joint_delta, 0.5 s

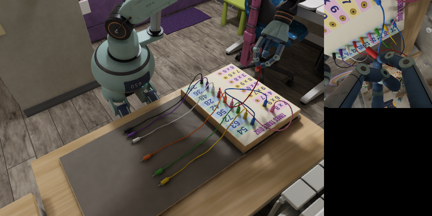R joints -43 41 54 -40 96 101, 502 278 215, 14 -58 -80, 55 -63 55, 12, tips 0 28 101, 6 3 144, -6 2 144. Torso joints 120. Base. Camera 948 -387 780, -61 34 -72, 54 84 -7

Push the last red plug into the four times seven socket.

R471673304472538713497t500500500i489498494m511498494 B500500500
